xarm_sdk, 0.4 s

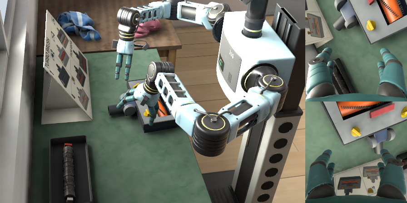R 458 -228 918, 13 21 -97, 21 95 24, 111, tips 18 -64 132, 19 64 132, -19 64 132, -19 -64 132. L 443 34 928, 29 -27 -92, -83 40 -38, 111, tips 19 64 132, 19 -64 132, -19 -64 132, -19 64 132. Base. Camera 629 1159 1905, -16 -76 -63, -98 18 4
right.set_servo_cartesian([458.0, -228.3, 917.6, 166.2, 4.3, 166.4])
right.set_gripper_position(847)
right.move_thumb(18.3, -63.8, 131.5)
right.move_index(18.6, 63.7, 131.6)
right.move_middle(-18.6, 63.7, 131.6)
right.move_ring(-18.6, -63.7, 131.6)
left.set_servo_cartesian([442.9, 33.8, 928.4, -157.6, -6.1, -118.0])
left.set_gripper_position(846)
left.move_thumb(18.7, 63.8, 131.5)
left.move_index(18.6, -63.6, 131.5)
left.move_middle(-18.6, -63.9, 131.5)
left.move_ring(-18.6, 64.1, 131.7)
base.move(0.0, 0.0, 0.0)

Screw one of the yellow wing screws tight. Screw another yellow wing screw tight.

right.set_servo_cartesian([508.6, -276.1, 949.1, 140.6, -2.5, 144.6])
right.set_gripper_position(850)
right.move_thumb(18.3, -66.2, 130.5)
right.move_index(18.6, 65.7, 131.2)
right.move_middle(-18.6, 65.7, 131.3)
right.move_ring(-18.6, -65.7, 131.1)
left.set_servo_cartesian([492.5, 96.0, 965.7, -129.0, -14.9, -120.1])
left.set_gripper_position(850)
left.move_thumb(18.7, 66.5, 130.5)
left.move_index(18.6, -65.6, 131.1)
left.move_middle(-18.6, -65.8, 131.4)
left.move_ring(-18.6, 65.4, 131.3)
base.move(-0.1, 0.0, 0.0)
